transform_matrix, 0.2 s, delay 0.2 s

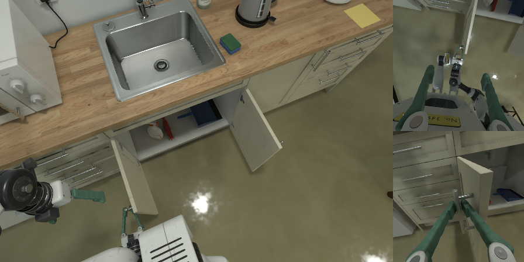R 367 -81 467, 97 -4 -25, -4 -100 0, 14. L 362 -69 928, -8 0 -100, 0 -100 0, 124. Camera 202 -369 1571, 34 -15 -93, -40 -92 0
right matrix: 0.245 -0.045 0.968 0.367 -0.007 -0.999 -0.045 -0.081 0.969 0.004 -0.245 0.467; gripper: 0.014
left matrix: 0.997 0.001 -0.076 0.362 0.000 -1.000 -0.003 -0.069 -0.076 0.003 -0.997 0.928; gripper: 0.124

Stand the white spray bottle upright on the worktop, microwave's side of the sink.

right matrix: 0.245 -0.042 0.969 0.365 -0.012 -0.999 -0.041 -0.080 0.970 -0.002 -0.245 0.468; gripper: 0.024
